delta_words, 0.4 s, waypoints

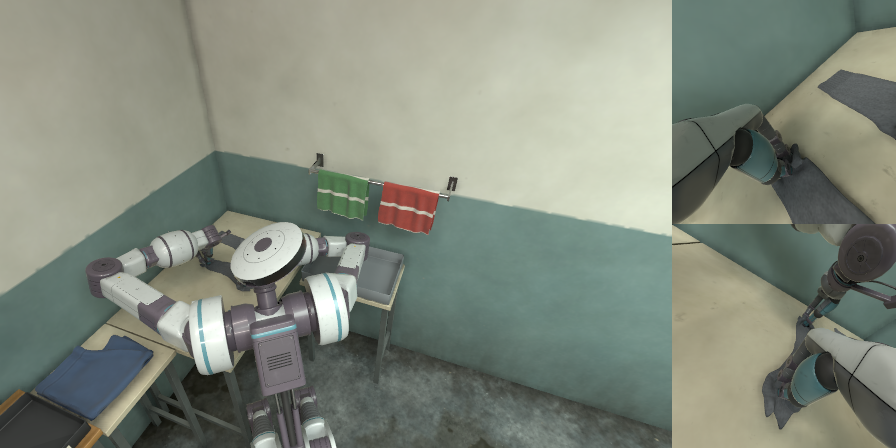R -430 1271 1246, 0 100 0, -84 0 54, 0, tips 20 52 153, 31 60 154, 4 61 154. L -644 1270 1400, 0 100 0, 82 0 -58, 0, tips 22 -47 154, 31 -63 155, 7 -61 153. Base. Camera 2093, 0 59 80, 100 -1 0

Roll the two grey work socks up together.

R right 3 down 3 near 2 ccw 1t502496498i500510501m501514500 L left 3 down 2 away 2 tipaway 0t501500497i499492500m499485501 B500500500
